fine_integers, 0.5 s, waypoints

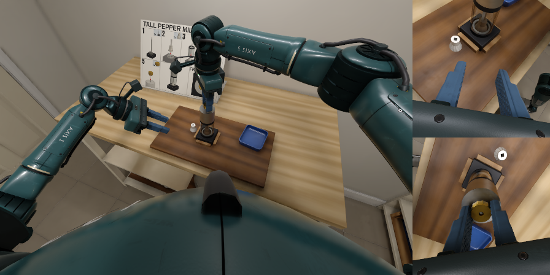R 532 28 185, -1 0 -100, 93 36 -1, 25. L 486 168 129, 20 -74 -64, -97 -26 0, 40. Base. Head 4 52. Camera 104 5 562, 61 4 -79, 6 -100 0
53194,2771,18499,-17683,-25900,64,2455,48632,16823,12858,19536,-14935,9057,3976,0,0,0,627,9107

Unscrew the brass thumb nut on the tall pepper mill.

53159,2764,18502,-1545,-31264,-58,39,48632,16827,12854,19535,-14935,9057,3976,-16,24,-1,626,9100
